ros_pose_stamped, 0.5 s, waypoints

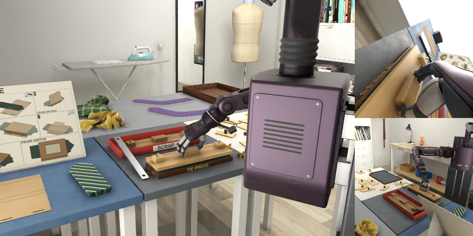R 432 -310 51, 35 -18 -92, 50 86 2, 55, tips 13 7 104, 20 74 106, 6 74 105, -9 36 47, -18 36 43. Base. Camera -64 623 485, 49 -83 -29, -86 -51 0
pose: {position: {x: 0.4315, y: -0.3097, z: 0.0511}, orientation: {x: 0.257, y: 0.945, z: -0.043, w: 0.199}}
gripper: {position: 0.0545}
thumb: {thumb_x: 0.0133, thumb_y: 0.0068, thumb_z: 0.1043}
index: {index_x: 0.0204, index_y: 0.0739, index_z: 0.1056}
middle: {middle_x: 0.0060, middle_y: 0.0740, middle_z: 0.1051}
ring: {ring_x: -0.0088, ring_y: 0.0357, ring_z: 0.0472}
little: {little_x: -0.0185, little_y: 0.0355, little_z: 0.0429}
base: {forward: 0.0000, left: 0.0000, turn_left: 0.000}

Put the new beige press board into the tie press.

pose: {position: {x: 0.4314, y: -0.3094, z: 0.0424}, orientation: {x: 0.257, y: 0.945, z: -0.043, w: 0.200}}
gripper: {position: 0.0401}
thumb: {thumb_x: 0.0138, thumb_y: 0.0308, thumb_z: 0.1005}
index: {index_x: 0.0194, index_y: 0.0615, index_z: 0.1052}
middle: {middle_x: 0.0054, middle_y: 0.0614, middle_z: 0.1031}
ring: {ring_x: -0.0085, ring_y: 0.0355, ring_z: 0.0471}
little: {little_x: -0.0182, little_y: 0.0355, little_z: 0.0429}
base: {forward: 0.0001, left: -0.0001, turn_left: 0.000}
